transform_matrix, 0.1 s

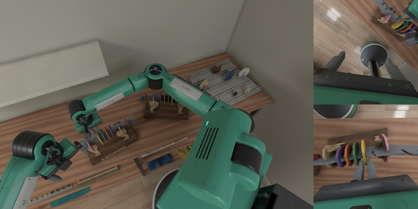R 620 101 210, -1 0 -100, 35 94 0, 11. L 477 254 380, -1 0 -100, 0 -100 0, 110. Base. Camera 122 159 994, 37 -41 -83, -78 -62 -4
right matrix: -0.938 0.346 -0.010 0.620 0.346 0.938 0.005 0.101 0.011 0.001 -1.000 0.210; gripper: 0.011
left matrix: 1.000 0.000 -0.011 0.477 0.000 -1.000 -0.005 0.254 -0.011 0.005 -1.000 0.380; gripper: 0.110
base: 0.000 0.000 0.000

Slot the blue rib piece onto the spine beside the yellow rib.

right matrix: -0.938 0.346 -0.010 0.620 0.346 0.938 0.004 0.099 0.011 0.001 -1.000 0.234
left matrix: 1.000 0.000 -0.011 0.477 0.000 -1.000 -0.004 0.254 -0.011 0.004 -1.000 0.380
